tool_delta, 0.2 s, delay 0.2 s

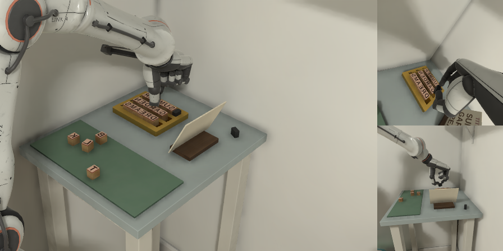R -38 672 1136, 1 99 13, 23 -13 96, 7, tips 25 47 155, 25 85 157, 9 64 90, -14 60 80, -31 59 73. Camera 769, 3 55 83, 100 -6 0

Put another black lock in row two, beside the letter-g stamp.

R489508508497495524493t501505498i501496498m500500500r500500500l501500500
